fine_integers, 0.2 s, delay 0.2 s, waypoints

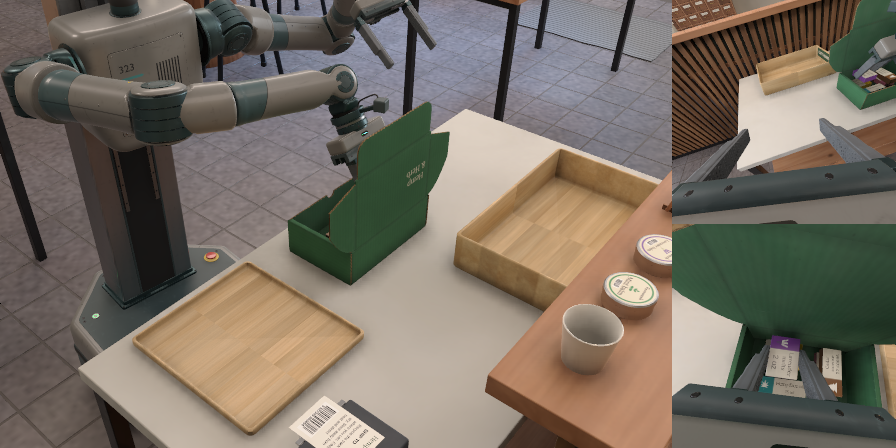R 700 180 79, 51 7 -86, 14 -99 0, 51. L 422 531 208, 82 0 -57, -5 -100 -7, 128. Base. Camera 1516 -673 927, -60 53 -61, 66 75 -1
69978,17979,7909,-29864,-2105,-8304,5133,42195,53143,20754,-27476,1190,-14360,12800,0,0,0

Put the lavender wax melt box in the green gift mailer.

70451,18076,4408,-29845,-2124,-8347,6133,42178,53117,20766,-27459,1199,-14371,12800,-56,65,-7
